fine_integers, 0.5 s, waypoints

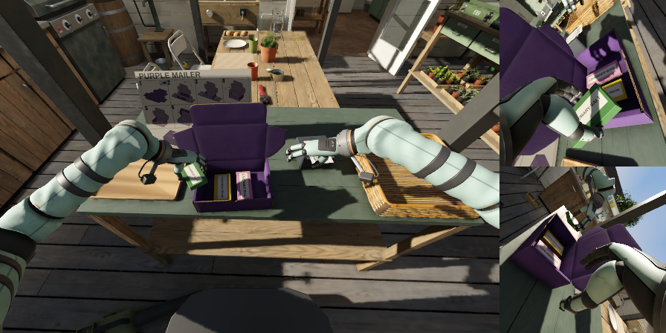R 478 -149 171, 29 21 -93, 14 95 26, 64, tips 13 1 104, 18 77 105, 4 78 105. L 471 171 120, 0 1 -100, -53 85 0, 50, tips 13 -8 104, 18 -71 105, 4 -71 106. Base. Head 0 45. Camera 131 0 579, 63 0 -78, 0 -100 0
47839,-14900,17113,2612,28302,3495,6386,1264,109,10440,1793,7743,10520,365,7766,10504,47073,17055,11982,-8593,30181,70,5009,1313,-823,10446,1793,-7102,10531,350,-7082,10563,0,0,0,-9,7795

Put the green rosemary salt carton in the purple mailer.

47853,-15010,17059,2613,28307,3497,6355,1268,100,10439,1785,7796,10553,371,7747,10466,49182,5413,10680,-1087,31362,-20,3521,1213,-1923,10346,1776,-6483,10488,352,-6524,10485,-5,-6,1,14,7792
